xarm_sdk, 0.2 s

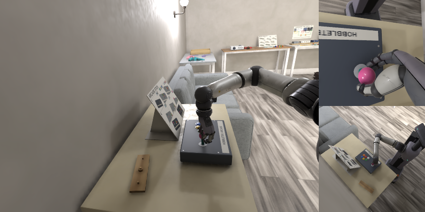R 378 -332 109, 25 -49 -84, -38 75 -55, 39, tips 13 13 105, 20 65 106, 5 65 105, -8 34 55. Base. Camera 542 379 553, 3 -93 -37, -100 0 -9
arm.set_servo_cartesian([378.2, -331.7, 108.7, -147.0, 0.2, -153.3])
arm.set_gripper_position(409)
arm.move_thumb(13.1, 13.5, 104.7)
arm.move_index(20.4, 65.1, 105.6)
arm.move_middle(5.1, 64.6, 105.0)
arm.move_ring(-8.2, 34.1, 55.2)
base.move(0.0, 0.0, 0.0)

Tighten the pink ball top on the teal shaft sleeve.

arm.set_servo_cartesian([376.8, -332.6, 108.1, -147.0, -0.2, -113.8])
arm.set_gripper_position(411)
arm.move_thumb(13.0, 13.6, 104.7)
arm.move_index(20.4, 65.2, 105.6)
arm.move_ring(-8.2, 34.1, 54.5)
base.move(0.0, 0.1, 0.0)
